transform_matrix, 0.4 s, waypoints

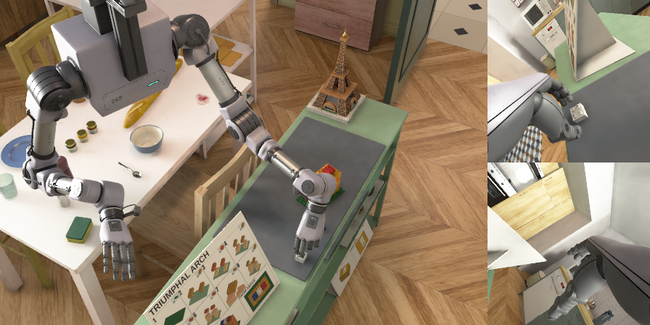R 454 -291 1104, 54 -45 -71, 79 -1 61, 96, tips 15 -12 123, 26 105 124, 5 106 125, -16 106 122, -40 102 103. L 560 270 855, 0 -1 -100, -50 87 -1, 49, tips 15 -15 124, 23 -78 125, 5 -79 125, -11 -40 66, -27 -38 59. Base. Camera 1311 -481 2356, -57 40 -72, 59 80 -3
right matrix: 0.280 0.793 0.540 0.454 0.892 -0.008 -0.451 -0.291 -0.354 0.609 -0.710 1.104; gripper: 0.096; thumb: 0.015 -0.012 0.123; index: 0.026 0.105 0.124; middle: 0.005 0.106 0.125; ring: -0.016 0.106 0.122; little: -0.040 0.102 0.103
left matrix: -0.865 -0.501 0.001 0.560 -0.501 0.865 -0.006 0.270 0.002 -0.006 -1.000 0.855; gripper: 0.049; thumb: 0.015 -0.015 0.124; index: 0.023 -0.078 0.125; middle: 0.005 -0.079 0.125; ring: -0.011 -0.040 0.066; little: -0.027 -0.038 0.059
base: 0.000 0.000 0.000

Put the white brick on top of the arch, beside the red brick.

right matrix: 0.279 0.794 0.540 0.454 0.893 -0.008 -0.450 -0.291 -0.353 0.608 -0.711 1.103
left matrix: -0.893 -0.449 0.006 0.567 -0.449 0.893 0.001 0.258 -0.006 -0.001 -1.000 0.838; gripper: 0.048; middle: 0.005 -0.078 0.125
